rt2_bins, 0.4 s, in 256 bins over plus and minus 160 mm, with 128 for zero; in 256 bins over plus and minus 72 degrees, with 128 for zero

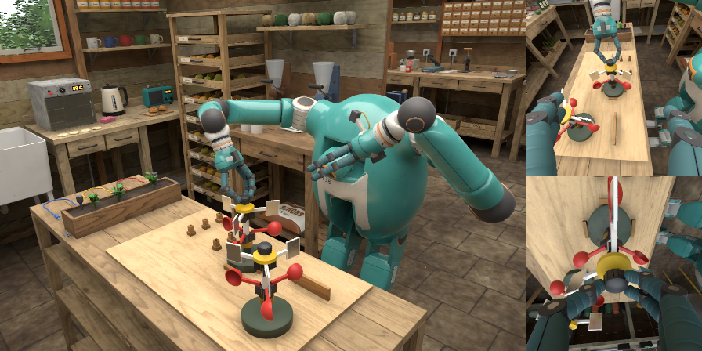R 469 -116 238, -6 40 -92, -100 -3 6, 23, tips 0 -19 145, 12 20 147, -12 21 146. L 428 171 384, 7 -78 -62, -99 0 -11, 126, tips 0 75 145, 12 -74 147, -12 -74 147. Base. Camera 1182 685 715, -66 -66 -36, -70 72 -3

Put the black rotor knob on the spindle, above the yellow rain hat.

0 126 127 128 128 130 85 239 128 128 128 128 128 128 128 128 128 128 128 128 128 128 128 0 128 128 128 128 128 128 128 128 128 128 128 128
